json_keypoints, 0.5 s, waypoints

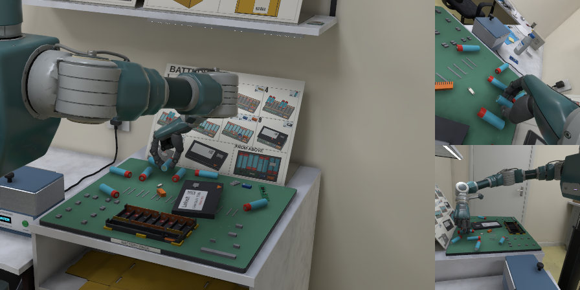R 631 -37 44, -1 0 -100, -14 99 0, 14, tips 15 33 123, 24 62 125, 6 62 125, -10 43 57, -22 42 51. Base. Camera -780 -725 677, 88 34 -34, 37 -93 4
{"arm": {"points": [631.5, -37.3, 164.3, 632.9, -53.5, 44.2, 628.3, -20.1, 44.4], "thumb": [15.0, 33.0, 123.3], "index": [23.9, 61.7, 124.7], "middle": [5.8, 61.8, 124.8], "ring": [-9.8, 42.7, 56.7], "little": [-21.6, 41.6, 51.3]}, "base": [0.0, 0.0, 0.000]}

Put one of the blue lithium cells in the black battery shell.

{"arm": {"points": [631.7, -36.8, 244.9, 632.2, -46.2, 124.8, 629.5, -26.4, 125.0], "thumb": [16.1, 44.9, 119.4], "index": [23.1, 56.4, 123.0], "middle": [5.5, 56.0, 122.6], "ring": [-9.9, 42.8, 56.4], "little": [-21.2, 41.7, 51.2]}, "base": [-0.1, -0.1, 0.000]}
